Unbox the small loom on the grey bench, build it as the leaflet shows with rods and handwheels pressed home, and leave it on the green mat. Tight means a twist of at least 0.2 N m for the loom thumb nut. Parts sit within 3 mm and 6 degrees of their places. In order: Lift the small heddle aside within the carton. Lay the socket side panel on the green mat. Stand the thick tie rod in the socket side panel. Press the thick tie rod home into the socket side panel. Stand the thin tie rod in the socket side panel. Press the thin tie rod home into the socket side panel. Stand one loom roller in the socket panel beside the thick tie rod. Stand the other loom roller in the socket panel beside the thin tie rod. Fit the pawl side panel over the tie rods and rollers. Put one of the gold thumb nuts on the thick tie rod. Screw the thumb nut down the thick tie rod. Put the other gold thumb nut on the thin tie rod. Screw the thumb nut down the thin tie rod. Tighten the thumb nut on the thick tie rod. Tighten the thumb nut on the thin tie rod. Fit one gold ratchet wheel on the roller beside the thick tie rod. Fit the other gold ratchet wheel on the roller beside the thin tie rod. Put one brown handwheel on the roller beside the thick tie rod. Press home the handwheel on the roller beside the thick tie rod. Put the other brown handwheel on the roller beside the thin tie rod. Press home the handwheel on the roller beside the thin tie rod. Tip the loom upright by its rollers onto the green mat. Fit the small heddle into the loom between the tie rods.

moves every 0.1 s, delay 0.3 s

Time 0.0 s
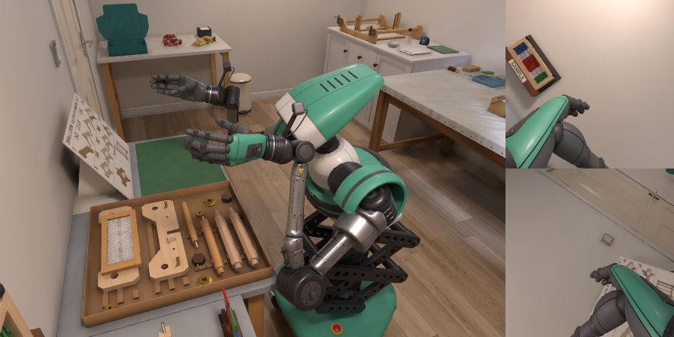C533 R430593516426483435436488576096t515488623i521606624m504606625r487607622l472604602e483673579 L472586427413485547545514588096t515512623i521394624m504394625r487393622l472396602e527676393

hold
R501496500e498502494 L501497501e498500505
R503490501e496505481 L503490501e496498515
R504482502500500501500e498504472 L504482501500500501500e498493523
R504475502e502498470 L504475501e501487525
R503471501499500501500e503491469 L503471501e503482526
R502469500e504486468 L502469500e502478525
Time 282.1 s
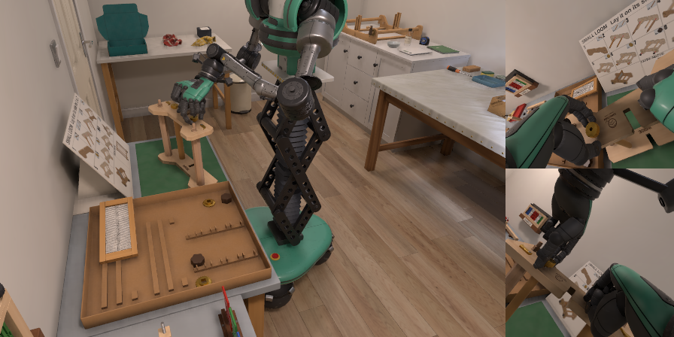C533 R432628548460577451452437439000t521544580i516552626m506544574r490541566l478539559e493614665 L449625525501600499572500569031t515476624i524431625m506431626r490460566l478461560e529593485

Ri499496498 L498500498500514499500t500499500i500506500m500506500
L498501498501526499500t500497499i499502499m500501499
Ri499495498 L499502499501542499500t500492498i499504498m500502498r500499499l500499498
L499502500501553499500r500500497l501500497
L500501500502558499500t500493499i499505499m500502499l501500497
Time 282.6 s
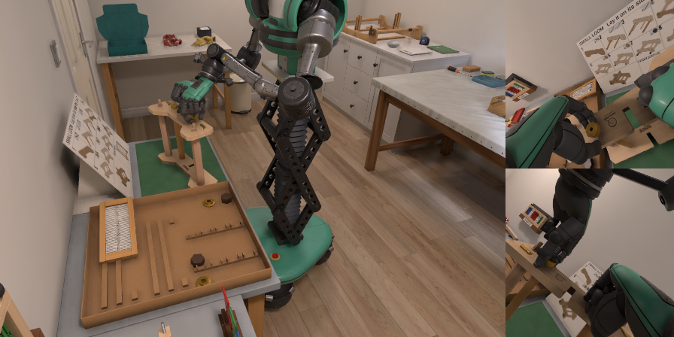C533 R432628548460577451452436439000t521544580i516552626m506544574r490541566l478539559e493614665 L449625525502600498581500559026t515475625i524434626m506436626r490460566l478461560e532590482

Ri499494498 L500502500502558498500t500493498i499506499m500503499r500500497l501500497e517467481
L499502500502555498500t500492498r500500497e503467485
L499502500502552499500t500491498i500507499r500500497l500500498e493472490
Ri499495498 L499502499502550499500t500490497m500503499r500500497l500500498
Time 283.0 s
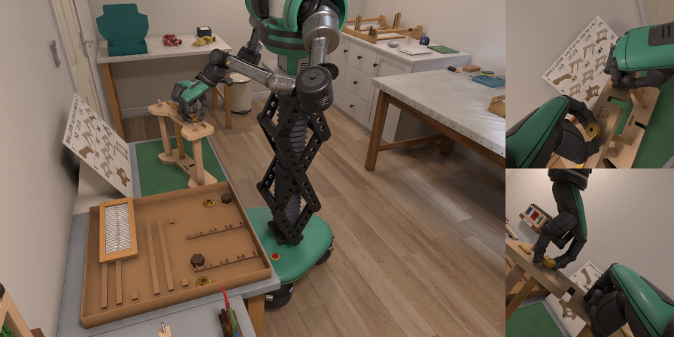C533 R433628548460577451452436439000t521544580i516552626m506544574r490541566l478539559e494614665 L449625524502600497600498491020t516471624i523434625m506437624r490460563l479461557e541577472

L499502499502551498500t500489497i500508498m499504499l500499498
Ri500494497 L499503499502553498500i499509498m499505499r500499498l500499498
L499503499502557498500r500499498l500499498
R497514500i500494497 L500503499501559498500
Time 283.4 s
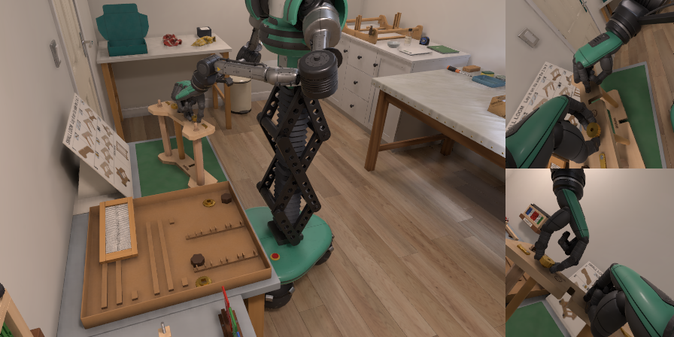C533 R433627548460577451452436439000t521544580i517551625m506544574r490541566l478539559e494614665 L449625524501600497569497428019t516469623i524433626m506438624r490460560l479461554e537571471

L500503499500561498500r499499498l500499499
L500502498500557497500e452501523
L500502498500545497500
L500502497500530498500t501493499i500506499m500503499r500499500
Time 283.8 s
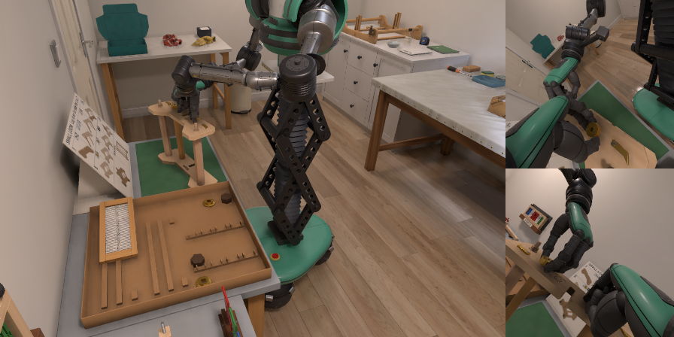C533 R433627548460577450452436440000t521544580i517551625m506544574r490541566l478539559e494614665 L448625525500600498498498400018t515469623i523434626m505438624r490459557l478459552e520575477

L500502497499517499500t501498500i500501500m500501500r501500500
L500502497499505499500t501500500i500499500m500499500
L500502497498492499500t501501500i500498500m500498500r500501500
L500502498498477499500t501502500i500497500m500498500
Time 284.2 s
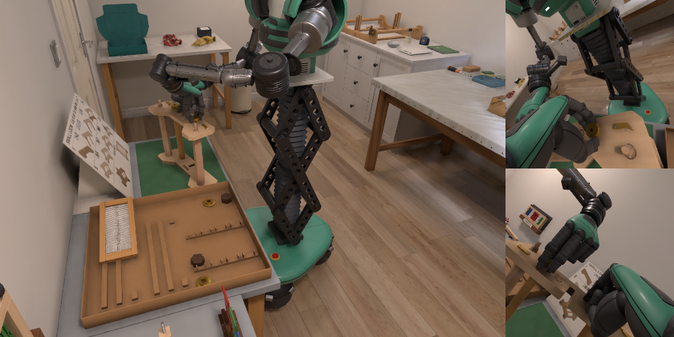C533 R433627548460577450452436440000t521544580i517551625m506544574r490541566l478539559e493614665 L448625525501600499445500417019t514470624i524434626m505438625r490458556l478459551e509575483

L500503498498460500500m500498500
L500502498499447501500i500497500e545498476
L500502498499440501500
L500502499499439501500i500496500m500501499
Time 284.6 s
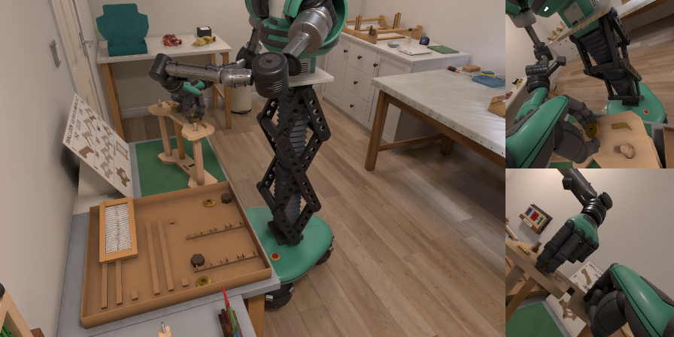C533 R432627548460577450452436440000t521544580i517551625m506544574r490541566l478539559e493614665 L448625525502600498460499408023t515472624i524432625m505435625r490459557l478459551e515575480

L499502500499441501500m500502499
L499502500499444501500m500503499
L498502500500447501500
L499503500500448501500i499497501m500504499
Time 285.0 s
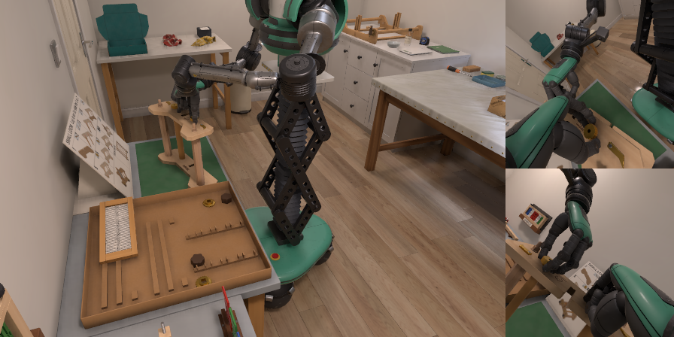C533 R432627548460577451452436439000t521544580i517551625m506544574r490541566l478539559e493614665 L449625524502600497539497408026t515472624i524431625m505432625r490459557l478459551e533572472

L499502499499448501500
L499502498498446501500m500505498
L498502498498444501500
Ri500494497 L498502499498441502500i500498501
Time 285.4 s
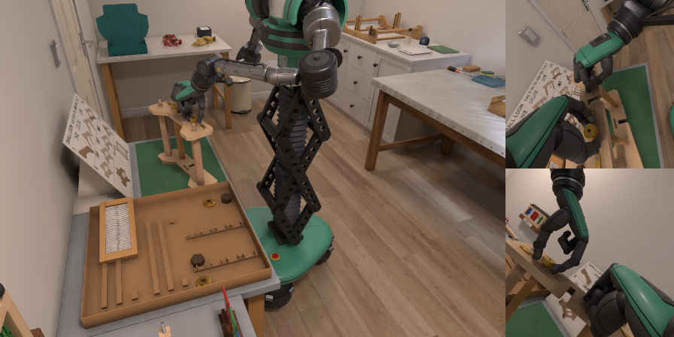C533 R432627548460577451452436440000t521544580i517551625m506544574r490541566l478539559e493614665 L449625525502600498590497457026t515473624i523431625m505432625r490459557l478459551e541571470

L498502499498443502500m500504499
L498501499499449501500
Ri500494497 L498501499499463500500
L498501499499480500500i501500500
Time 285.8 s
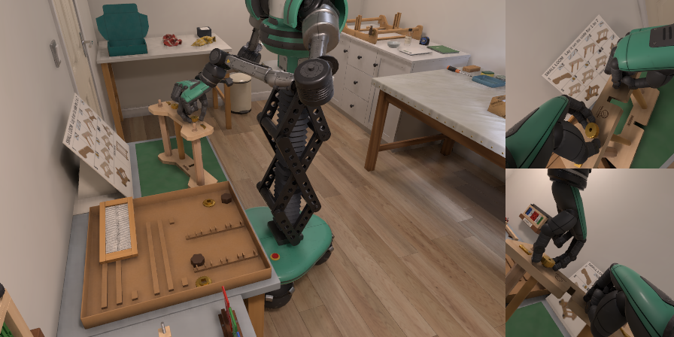C533 R432627548460577451452436440000t521544580i517551625m506544574r490541566l478539559e493614665 L449625525502600498595499532026t515473624i523429626m505435624r490459557l478459551e533582476

Lm501500500
Lt500500499
Li500501499
Lt500497500i500508499m500502501r500501509l501502508
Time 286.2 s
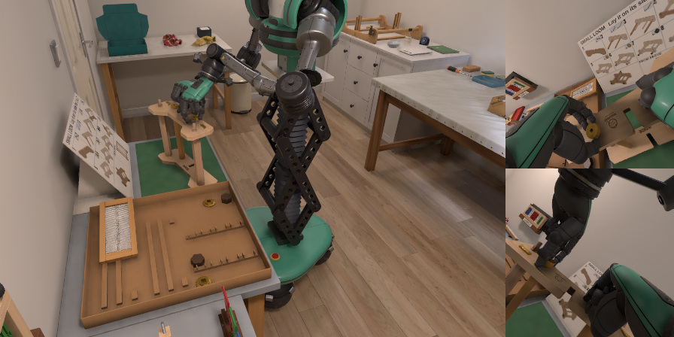C533 R432627548460577451452436440000t521544580i517551625m506544574r490541566l478539559e493614665 L449625524501600498572500569025t515473624i523429626m505437624r490459557l478459551e527588482

L498502500500502499500t500498501i500507500
L498502500501508499500t500503501i500505500m500497501r500500507
L499502500501519499500t501500500i500501499m500499500
L499503500501533499500t500494498i499503498m500503499r500499499l500500499e522479480
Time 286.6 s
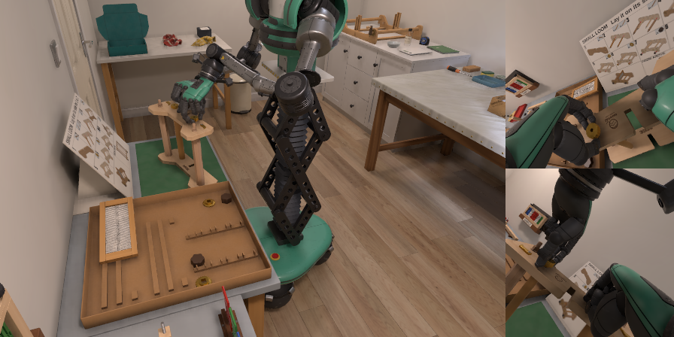C533 R432627548460577451452436440000t521544580i517551625m506544574r490541566l478539559e493614665 L449625524501600498572500569022t515472624i524433625m506437624r490460562l479460556e527588482

L499503499501547499500t500488497i499505498m500506498r500500497l500500497
L500502499501555499500t499487497i499506499m500506498
Ri500493497 L500503500502558499500t499488497r500500497l501500497
L500503500502557499500r500500497e514468485
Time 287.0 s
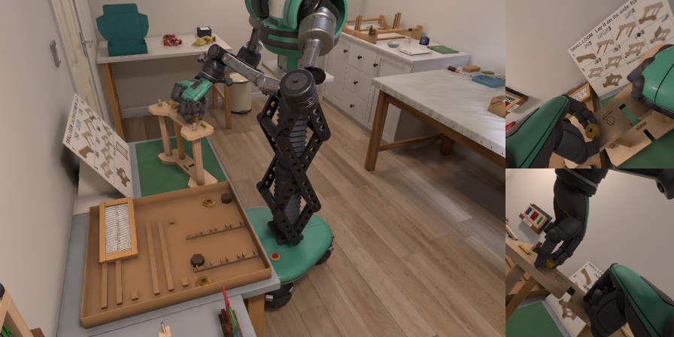C533 R432627548460577451452436440000t521544580i517551625m506544574r490541566l478539559e493614665 L449625525502600498591499542021t516472624i523435625m506437625r490460565l479461559e534581475

Ri500494497 L499503499502554499500i500506499r500500497l501499498e501469489
R498514500 L499503498502550498500t498488497r500500497l500500498
L498503498502549498500
L499503499502550499500r500499497l500500498
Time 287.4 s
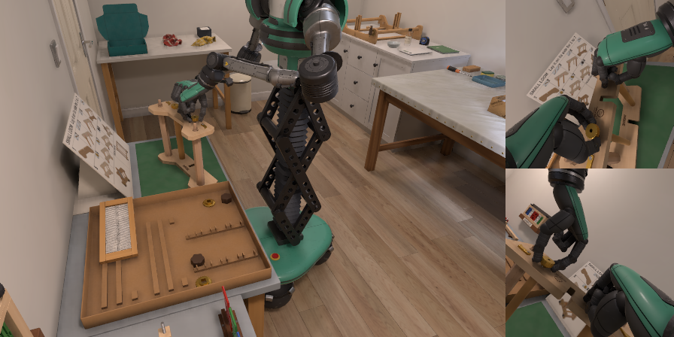C533 R433627548460577451452436440000t521544580i517550625m506544574r490541566l478539559e493614665 L449625525502600497594497466020t516471624i523435625m506437625r490460561l479461555e540568469

Ri500495498 L499503499502552499500
L499503499501556498500
L499503498501559498500m500506498r499499499l500499499e453508518
L499503498501561498500
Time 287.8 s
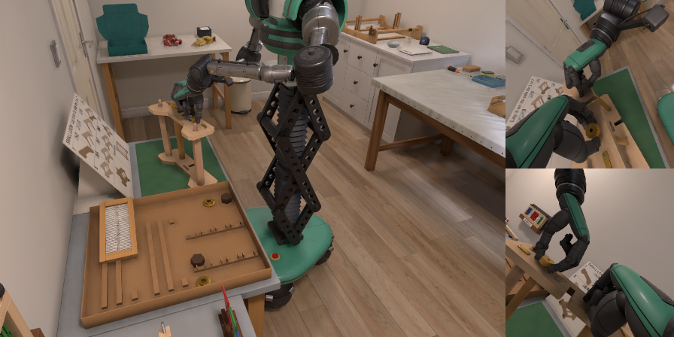C533 R433627548460577451452436440000t521544580i517550625m506544574r490541566l478539559e493614665 L449625525501600498551498414020t515470624i524435625m506437625r491460558l479460553e532569471

Ri500496498 L499503498501555498500
Ri500496498 L499503498501542498500r500498499l500499499
Ri500496498 L500503498500527499500t500494498i500503499m500504498r500499500
L500503498499515499500t500499500i500501500m500501500r500501500l500501500
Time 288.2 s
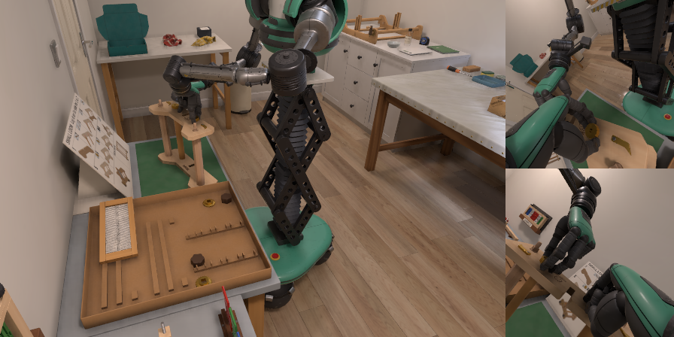C533 R433627548460577450452436440000t521544580i517550625m506544574r490541566l478539559e493614665 L448625525501600499473499404019t515470624i524435625m506437625r490459557l479459551e514572479

L500503498499503499500t500501500i500499500m500499500l500501501
L499503498499490500500t501501500i500498500m500498500
L499503498499474500500t500501500i500497500m500497500e520499487
Ri500496498 L500503498499457500500t501502500i500496500m500497500
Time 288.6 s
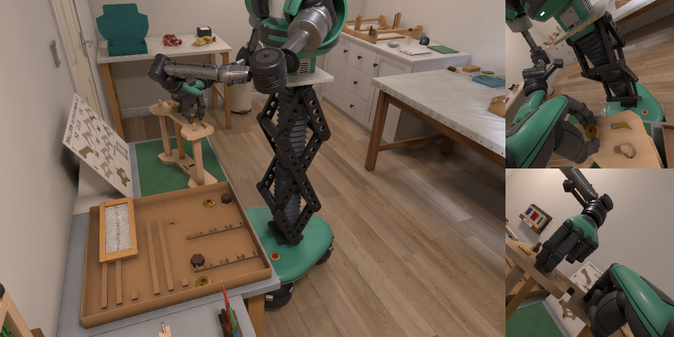C533 R433627548460577451452436440000t521544580i517550625m506544574r490541566l478539559e493614665 L449625525502600499443500418021t514472624i524436625m506437625r490459556l478459551e508572483

L500503498499445501500
L499503498499440501500i500496501
L499503499499441501500i500496501m500499501e546488480
L498503499499444501500i500496501
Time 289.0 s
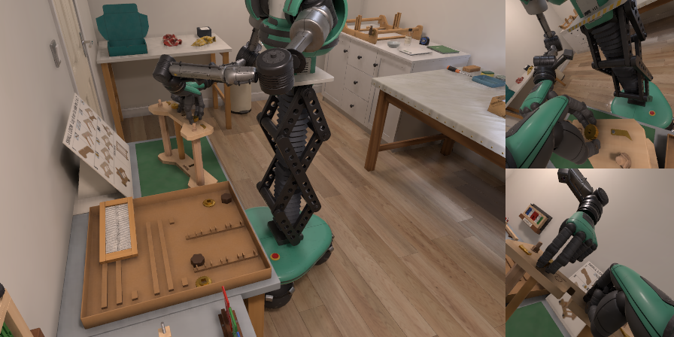C533 R432627548460577451452436439000t521544580i517551625m506544574r490541566l478539559e493614665 L449625525502600498482498402025t515474624i524434624m506433624r490459556l478459552e520571476

L498503499499446501500i500495501
L499503499499448501500
L499504499499450501500i500496501
L499504499499451501500m500502500
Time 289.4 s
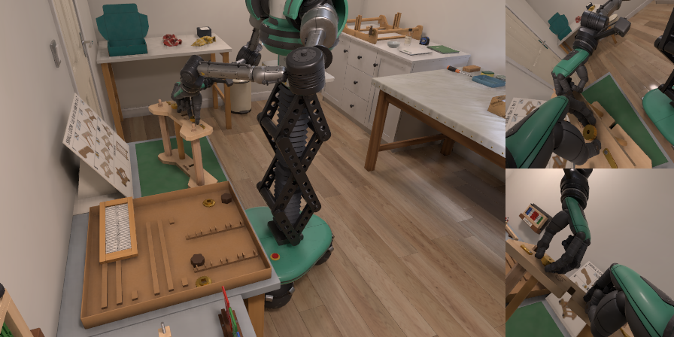C533 R432628548460577451452436440000t521544580i516552626m506544574r490541566l478539559e493614665 L449625525502600498558497418028t515474624i524432625m506432625r490459556l478459552e536567469

Ri500494497 L499504498499449501500
L498503497498446501500m500503500
R498514500i500493497 L498503497498442500500m500504500
L498503498498443500500i500498501
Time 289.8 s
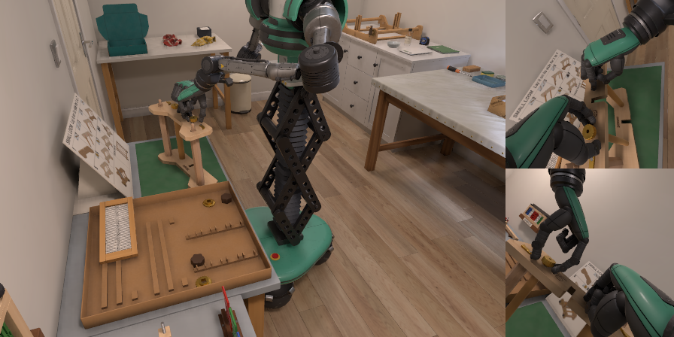C533 R432628548460577451452436440000t521544580i516552626m506544574r490541566l478539559e493614665 L449625525502600499596498473029t515475624i524431625m506431625r490459556l478459552e539568469

L498503499498449501500m499503499
L499503499498462500500t500497500i500504500m500501499r500501510l501502508
Li500506500
Ri501493497 L499502498500499499500t501501500i500507499
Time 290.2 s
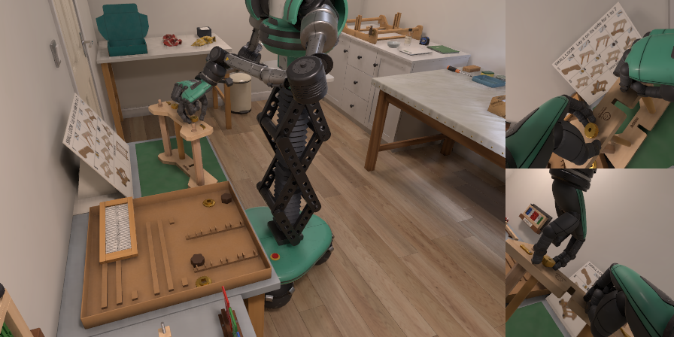C533 R432628548460577451452436440000t521544580i516552626m506544574r490541566l478539559e493614665 L449625525502600499588499548028t515475624i524430626m507433626r490459556l478459552e528579476

Ri501492497 L499503498500516499500t501498500i500502499
L500503499501530499500t501492499i499504499m500503500r500499499l500499499
L500503499501545498500t500491498m500503499r500500497l501499498
L500503499501555498500i499504499l501500497
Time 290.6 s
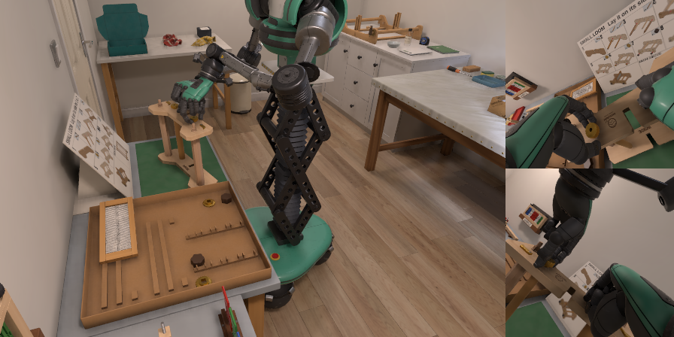C533 R432628548460577451452436440000t521544580i517552626m506544574r490541566l478539559e493614665 L449625525501600498577500564028t515476624i524434626m507433625r490460566l479461559e527581478

L500504499502559499500t499494498i500504499m500503499r500500497l500500497
L500504499502557499500t499493498i500505499r500500497e517472488
L499504499502553499500t499491498l500499498e504479493
L498504499502550499500t499490498i500505499m499503499r500499497l501499498
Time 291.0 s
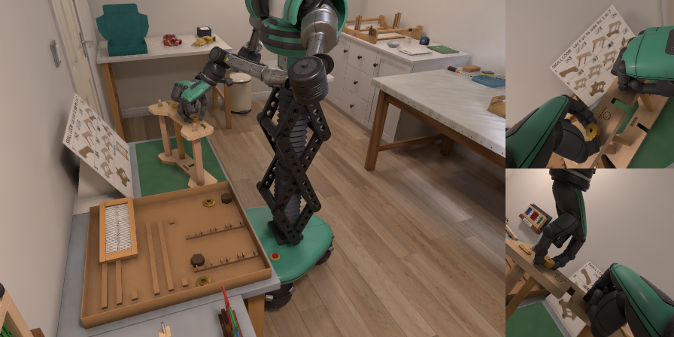C533 R432627548460577451452436440000t521544580i517550625m506544574r490541566l478539559e493614665 L449625525503600497600498506022t517471624i523435625m507435624r490460563l479461557e538571470

L499504498502549498500
Ri500495498 L499503498502550498500t499488497i499506499m500504499r500499498l500499498
L499503499501552498500
L499504499501556499500t499488497i499508499m500505499r500499498l500499498
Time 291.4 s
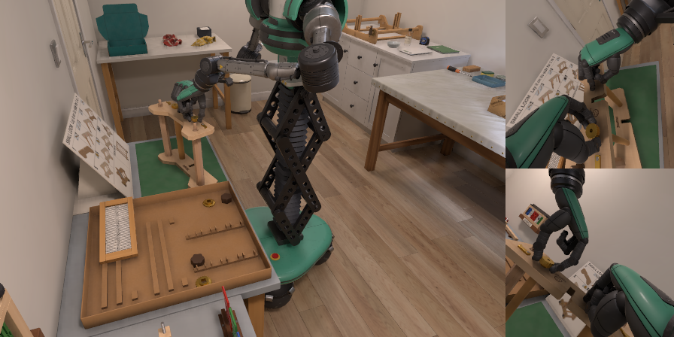C533 R432627548460577451452436440000t521544580i517550625m506544574r490541566l478539559e493614665 L449625525502600498578497438020t517471624i524435625m506436624r490459560l479460554e537566469

L499504499501560499500
L499504499502561498500
L499504498501556498500m500505498r499499498e453502524
Ri500496498 L499504498500543498500e463495519
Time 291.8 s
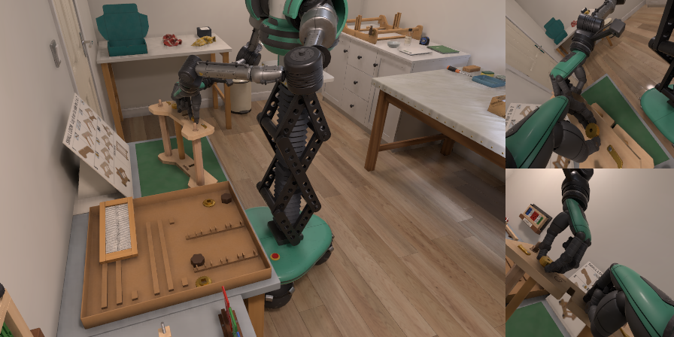C533 R433627548460577451452436440000t521544580i517550625m506544574r490541566l478539559e493614665 L449625525501600498517498401020t516470624i523435626m506436625r490458558l479459552e524570474

Ri500496498 L499504498499529498500t500492498i500504499m500503499r500500499e476494513
Ri500496498 L500504498499516499500t500499500i500501500m500501500r501500501e487497507
Ri500496498 L500503498500504499500t500501500i500499500m500499500r501501501
Ri500496498 L500503497499491500500t500501500i500498500m500498500
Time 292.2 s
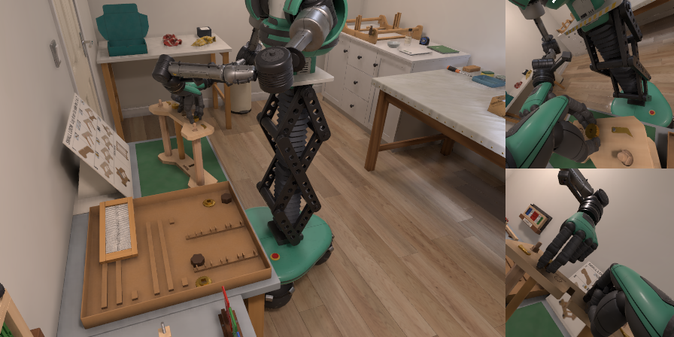C533 R432627548460577450452436440000t521544580i517550625m506544574r490541566l478539559e494614665 L448625525501600499450500413020t516470624i523435626m506437625r490458556l478458551e509569481

Ri500496498 L499504497499476500500t500501500i500497500m500497500
Ri500496498 L499504498499459500500t501502500i500496500m500497500
Ri500496498 L499503499499446501500i500495501m500497500
L499503499498440501500t501502500i500494501e550492476
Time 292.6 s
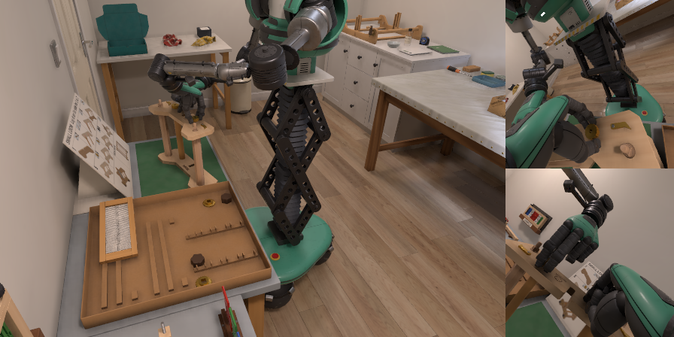C533 R432627548460577450452436440000t521544580i517550625m506544574r490541566l478539559e493614665 L449625525502600498450499413023t515473624i523435625m506435625r491458557l479458551e511569480

L499503499499441501500i500494501
Ri500495498 L499504499500444501500i500494501
L498504499499448501500i500494501m500501500
L498504499499450501500i500494501
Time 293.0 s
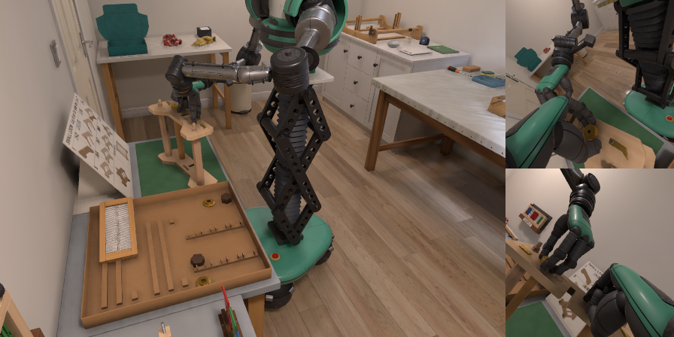C533 R432627548460577451452436439000t521544580i517551625m506544574r490541566l478539559e493614665 L449625525502600497521497402027t516475624i523434625m506431625r491459557l479458551e528567471

L498504499499452501500i499493501
L499504499499452501500
L499504499499450500500m500502500
L498504498498448500500i500494502
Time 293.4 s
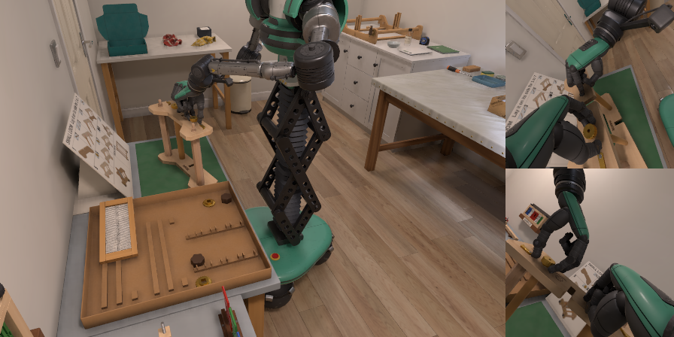C533 R432628548460577451452436440000t521544580i517552626m506544574r490541566l478539559e493614665 L449625525502600498580497440029t516475624i523433625m506431625r491459557l479458551e539564468

Ri500493497 L497504497498444501500m500504500
Ri501493497 L498504497498442501500m500504499
L498504497498446500500m499504499
L499503498498456499500
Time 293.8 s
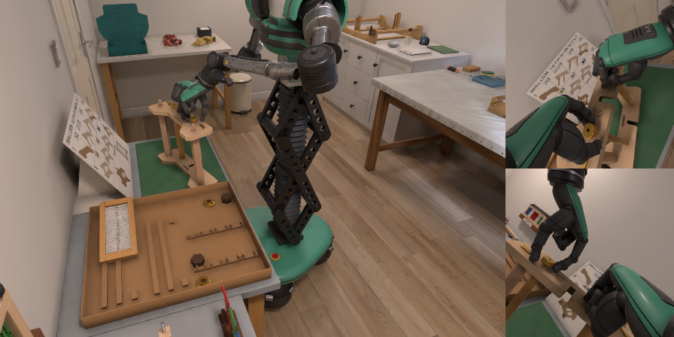C533 R432628548460577451452436440000t521544580i516552626m506544574r490541566l478539559e493614665 L449625525502600499600498504031t516475624i522430626m506429626r491459557l479458551e535570471

Ri501493497 L499503498498473499500i501498500
Lm500502499
Ri501492497 Li500499500m500501499
Lt500499500i500499500m501499500
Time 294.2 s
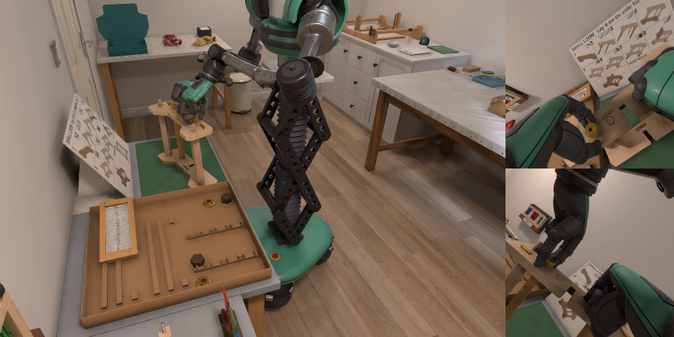C533 R432628548460577451452436440000t521544580i517552626m506544574r490541566l478539559e494614665 L449625525501600499575500566030t516475624i523428627m505433625r491459557l479458551e524580478

Ri501492497 Lt499497500i500505500r499501509l500503508
Ri501492497 L499504497500501499500t499495500i500508499
Ri501492497 L499505496500504499500t499500500i500509499
L499505496501514499500t499497499i500504499
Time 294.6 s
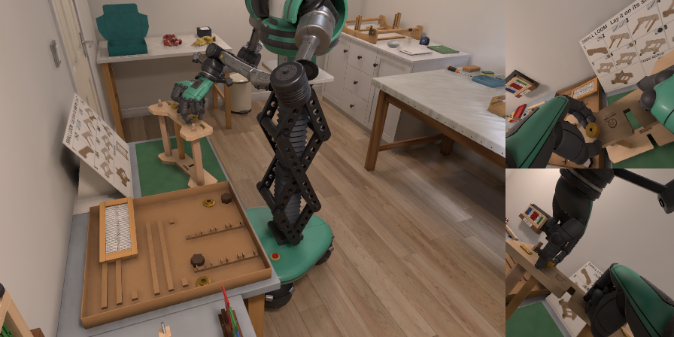C533 R432628548460577451452436440000t521544580i517552626m506544574r490541566l478539559e493614665 L449625525501600498572500569030t516475624i523428626m506433625r491459558l479459552e523580478

Ri501492497 L499505497501526499500t499492498i500504499m500502500r500500499l501499500e520484485
L500505498501541498500t498490498r500500497l501499498e530476480
Ri501492497 L500505498501553498500m500502499l501500497e535472480
Ri501492497 L500506499502557498500t499493498i499504499m500502499r500500497l500500497e532473484
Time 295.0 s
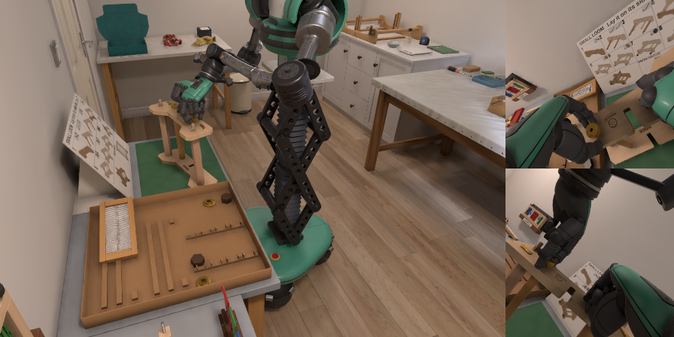C533 R432627548460577450452436440000t521544580i517551625m506544574r490541566l478539559e493614665 L449625524502600499580500559029t517476625i524433626m506433625r490460566l478461559e528577475

L500506501502555499500t500492498r500500497e520476489
Ri501494497 L500506500502551499500t500491498i500504499m500502500l500499498
L499506499502549498500t500491498i500505499r500499498l500499498
Ri500495498 L500506499502547498500t500490497i500506499m500502499r500499498l500499498
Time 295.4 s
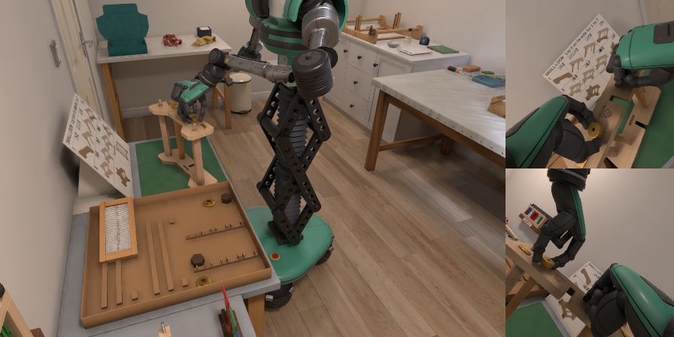C533 R432627548460577451452436440000t521544580i517549625m506544574r490541566l478539559e493614665 L449625524502600498600497493021t516471624i523435625m506436624r490460562l479461556e538566469

L500506499502548498500t500490497i500508499m500502499r500499498l500499498
R498514499i500496498 L500506499501550498500t500489497m500502499r500499497l500499498
L500506499501554498500t500490498l500499498
R497514500i500497498 L500506498501558498500t500491498r500499498
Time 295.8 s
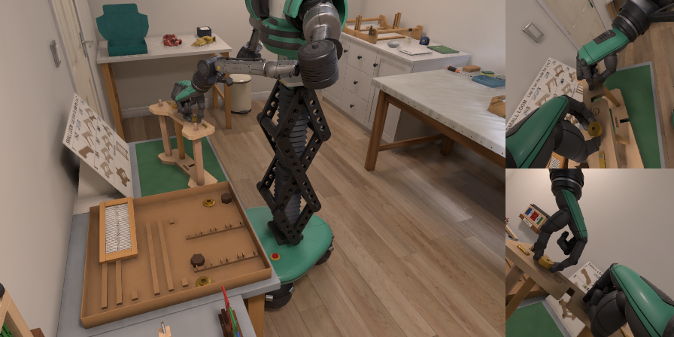C533 R433627548460577450452436440000t521544580i517549625m506544574r490541566l478539559e493614665 L448625524501600498574498433019t517469623i523433625m506438623r490459559l478459554e536564468

L500506498501561498500m500502500e453509520
L501506497501561498500e450505524
Ri500497499 L501506497500551498500e458501522
Ri500498499 L501506496499538498500t501493498i499509498r500499499e469497517
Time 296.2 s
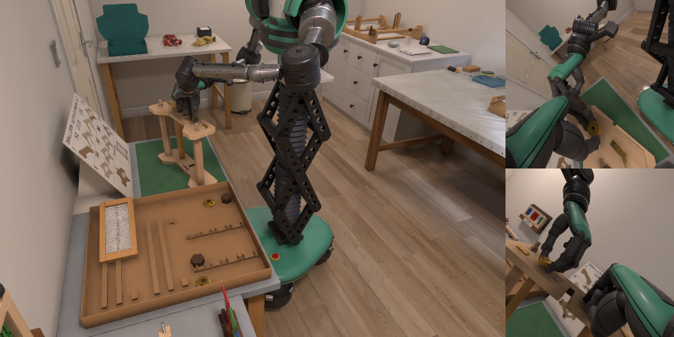C533 R433627548460577450452436440000t521544580i517549625m506544574r490541566l478539559e493614665 L448625524501600499508499400018t516468624i523432626m506438623r490458557l478458551e521568474

L502506496499523498500t501497499i500504499m500501499
L502506495499512498500t501500500i500499500m500499500r500501500
L501505495499499499500t501500500i500498500m500498500r500501501
L501505496498486499500t501501500i500497500m500498500
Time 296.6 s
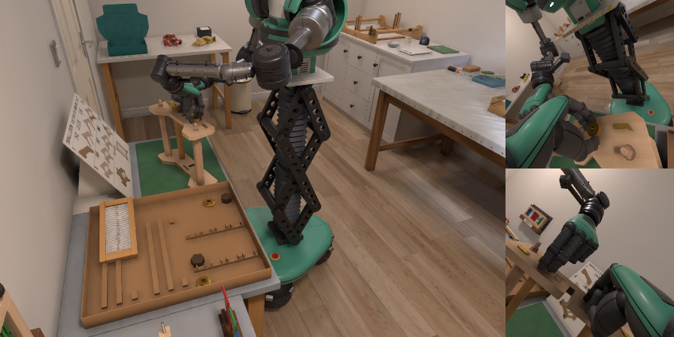C533 R433627548460577450452436440000t521544580i517551625m506544574r490541566l478539559e494614665 L448625525501600500448500415018t514468624i523433626m506439624r490457556l478458551e508567481

Ri500496498 L501506496498469500500t501502500i500497500m500498500
Ri500496498 L501505497498453500500t502502500i500496501m500498500e540497477
Ri500496498 L501505497498443501500i500495501m501499500
L500505498498440501500m501501500
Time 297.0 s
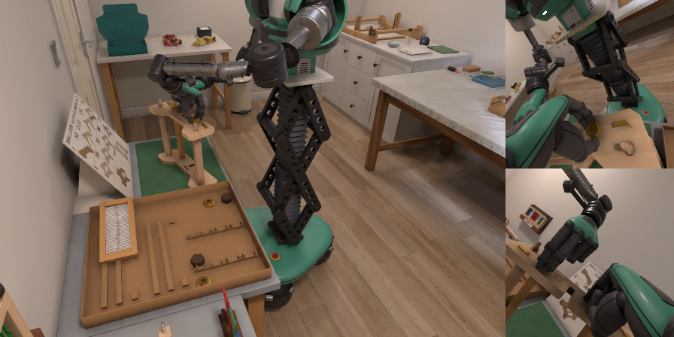C533 R433627548460577450452436439000t521544580i517551625m506544574r490541566l478539559e493614665 L448625524502600499454500411022t514470624i523432625m506435624r490458557l478458551e512568479

L499505498499442501500i500493502
L498506498499445501500i501492502m500504499
L498506498499448501500i501491502
R498514499 L499506498498451500500i500490502m499506499
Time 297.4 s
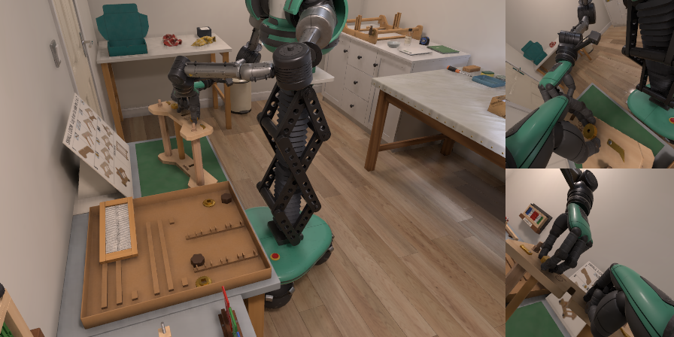C533 R432628548460577451452436439000t521544580i516552626m506544574r490541566l478539559e493614665 L449625524502600498529497404025t516472624i523433625m507431624r490458557l478458551e530565470

Ri501493497 L499506498498453500500i500488502m499507498
L499506497498452500500i500488502
R498514500i501492497 L498507496498450500500i500488501m499509497
Ri501492497 L498506496498447500500i500488501m499510497
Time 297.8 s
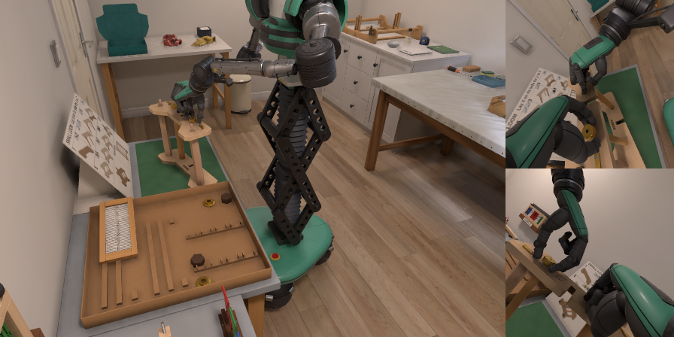C533 R432628548460577451452436440000t521544580i516553626m506544574r490541566l478539559e493614665 L449625524503600498583497445026t516472624i523432625m507430625r490458557l478458551e538562468

L498506496498443500500
Ri501491497 L499506496498443500500m500509497
L499506497497449500500m500508497e463525520
L500505498498461499500i499497501e468517518
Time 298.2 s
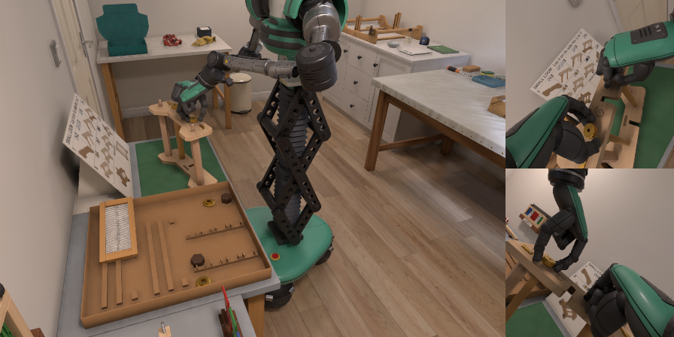C533 R433628548460577450452436440000t521544580i516552626m506544574r490541566l478539559e494614665 L449625524502600500599498511028t516472624i524426626m506433625r490458557l478458551e534569470

Ri501491496 L499505499498478499500t500503501i500498500m500501501r500501504l501502504e481510511
L499505499i500506499m500496502r500502509l501503508
Li500509499m500495503
Li500507499m500496501
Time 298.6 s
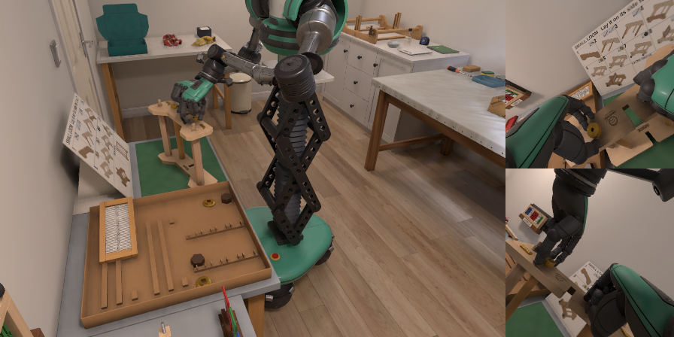C533 R432628548460577451452436440000t521544580i516552626m506544574r490541566l478539559e494614665 L449625524501600499574500567028t514473624i524420627m506439622r490458557l478458552e523576476

Lt502500500m500499500
Lt502502500i500503500m500497500
Lt502501500i500504500m500504500
L499505499500502499500i500505500
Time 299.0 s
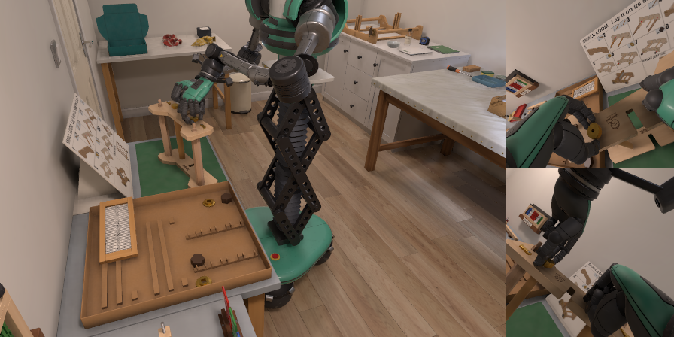C533 R432627548460577451452436440000t521544580i517551625m506544574r490541566l478539559e494614665 L449625524502600498572500569027t514473624i524429625m506434625r490460566l479461559e522576477

L499505499500507499500t501501501i500505500m500504500
L499505499501518499500i500506500
Ri501493497 L499505500501531499500
Ri501493497 L500506500501545499500t500497500i500501500m500501500
L500506499501554498500t500492498i500502499m500503499r500500499l500499499
